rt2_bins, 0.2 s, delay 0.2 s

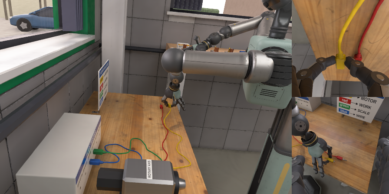R 456 -244 319, 60 55 -58, 73 -68 11, 126, tips 0 -75 145, 23 74 147, 0 74 147, -23 74 147. L 490 -136 48, 14 -40 -90, 95 32 1, 12, tips 0 16 144, 23 -89 140, 0 -14 146, -23 -89 140. Base. Camera 261 1050 555, 29 -88 -37, -93 -34 9

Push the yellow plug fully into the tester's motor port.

0 128 128 128 128 128 128 0 128 128 128 128 128 128 128 128 128 128 128 128 134 163 138 128 128 152 255 128 126 127 128 129 128 128 130 126 128 131 129 128 128 128
